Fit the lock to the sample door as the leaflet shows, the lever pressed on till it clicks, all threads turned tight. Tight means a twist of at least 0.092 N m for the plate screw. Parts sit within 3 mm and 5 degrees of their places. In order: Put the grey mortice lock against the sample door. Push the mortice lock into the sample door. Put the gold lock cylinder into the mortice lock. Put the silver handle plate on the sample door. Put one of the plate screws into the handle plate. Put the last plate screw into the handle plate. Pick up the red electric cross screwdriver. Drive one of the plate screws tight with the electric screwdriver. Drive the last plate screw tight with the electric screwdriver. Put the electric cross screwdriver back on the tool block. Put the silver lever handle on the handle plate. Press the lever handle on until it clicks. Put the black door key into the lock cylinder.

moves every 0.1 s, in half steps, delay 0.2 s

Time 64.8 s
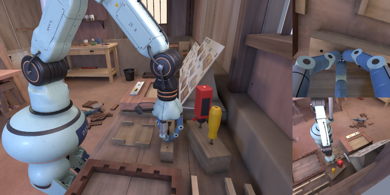C525 R514589357500600500543500590005t500490646i510506646m491505646e458466384

hold
hold
hold
hold
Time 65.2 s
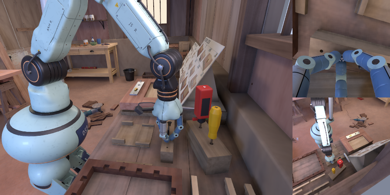C525 R514590357500600500543500590005t500491646i510506646m491505647e458466384

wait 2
R500492500
R500478500
R495462502
R486450503t500504498i494495496
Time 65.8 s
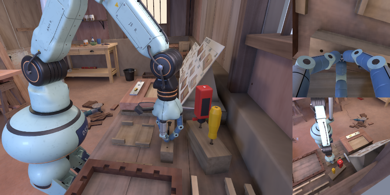C525 R514589357500600500543500590005t500491646i510506646m491505646e458465385

R469444507
R446444515
R436452535
R447466563
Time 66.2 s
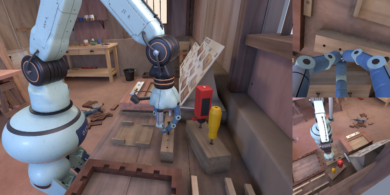C525 R511579358501600500543499590005t500490646i510505646m491505646e451459387

R459480585i493498497
R470490596
R474492597
R476492598
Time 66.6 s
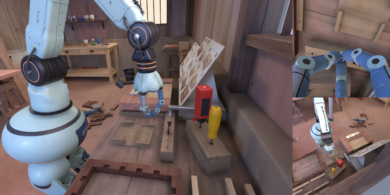C525 R499571371501600500543500590005t500490646i510505646m491505646e438451395

R475494600
R475494600
R475494600503498503500
R475494600i494495497m506497497
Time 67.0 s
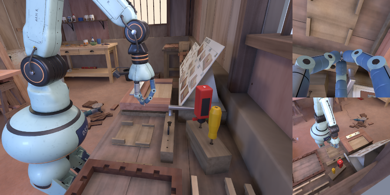C525 R494569392501600499543500590005t500490646i510506646m491505646e430447403

R475494600
R475494600
R476494596
R479494589
